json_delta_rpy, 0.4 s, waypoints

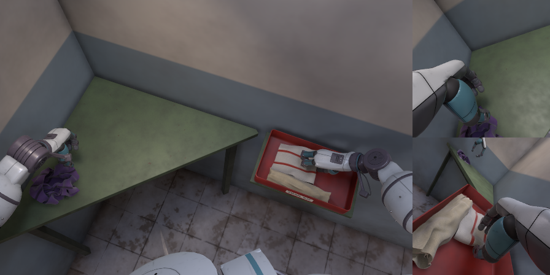R 395 -633 43, 27 7 -96, 66 72 23, 40, tips 22 28 153, 30 88 154, 6 88 154. L 733 171 142, -11 0 -99, -94 33 10, 46, tips 21 -25 153, 30 -91 154, 6 -91 154. Base. Camera 111 -87 1286, 40 -16 -90, -38 -92 0

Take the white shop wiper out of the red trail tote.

{"right": {"position": {"x": -10.7, "y": -7.8, "z": 12.5}, "rotation": {"roll": -2.2, "pitch": 2.5, "yaw": -0.6}, "thumb": {"thumb_x": -0.3, "thumb_y": -0.1, "thumb_z": 0.0}, "index": {"index_x": -0.1, "index_y": -0.4, "index_z": -0.1}, "middle": {"middle_x": 0.0, "middle_y": 0.5, "middle_z": 0.2}}, "left": {"position": {"x": -0.2, "y": 0.3, "z": -0.3}, "rotation": {"roll": 0.1, "pitch": 0.8, "yaw": 0.5}, "grip": 0.39, "thumb": {"thumb_x": 0.1, "thumb_y": -0.1, "thumb_z": 0.1}, "index": {"index_x": 0.0, "index_y": -0.1, "index_z": 0.0}, "middle": {"middle_x": 0.0, "middle_y": 0.5, "middle_z": -0.1}}, "base": {"forward": -0.1, "left": 0.1, "turn_left": 0.0}}
